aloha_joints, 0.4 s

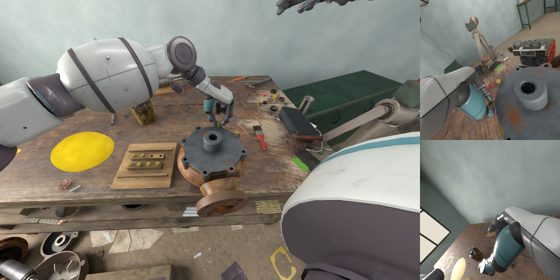R joints 33 137 -50 88 -134 -66 -34, 547 -679 507, 31 87 -38, 94 -34 -2, 84, tips 21 6 153, 30 110 155, 6 110 155. L joints 117 2 -86 91 114 -63 -43, 506 -334 203, -2 -3 -100, 59 80 -3, 2, tips 22 -42 153, 24 -74 154, 9 -56 79. Torso joints 425. Base. Head -38 48. Camera 202 -49 556, 52 -42 -74, -62 -78 0
[2.036, 0.036, -1.508, 1.595, 1.981, -1.100, -0.743, 0.02, 0.022, -0.042, 0.153, 0.024, -0.074, 0.154, 0.009, -0.056, 0.079, 0.583, 2.395, -0.874, 1.534, -2.333, -1.155, -0.589, 0.70, 0.021, 0.006, 0.153, 0.030, 0.110, 0.155, 0.006, 0.110, 0.155, 0.425, 0.000, 0.000, 0.000, -0.670, 0.837]

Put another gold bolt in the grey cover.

[2.034, 0.036, -1.509, 1.596, 1.978, -1.098, -0.743, 0.03, 0.022, -0.040, 0.153, 0.024, -0.075, 0.154, 0.009, -0.056, 0.079, 0.583, 2.395, -0.875, 1.534, -2.333, -1.156, -0.589, 0.70, 0.021, 0.006, 0.153, 0.030, 0.110, 0.155, 0.005, 0.111, 0.155, 0.425, 0.000, 0.000, 0.000, -0.670, 0.837]
